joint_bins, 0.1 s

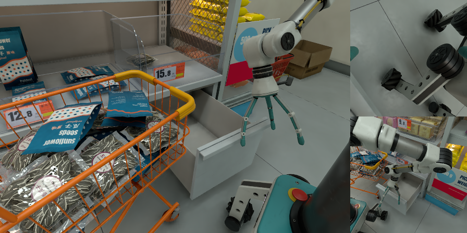R joints 53 74 -97 133 61 -61 -38, 205 -261 384, -44 16 -88, -11 97 23, 175, tips 0 -96 199, 83 48 199, -83 48 200. Torso joints 107. Base. Camera 175 374 835, 45 -68 -58, -82 -58 5

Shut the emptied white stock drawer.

128 128 128 128 128 128 128 255 128 128 128 128 128 128 128 128 128 128 128 128 128
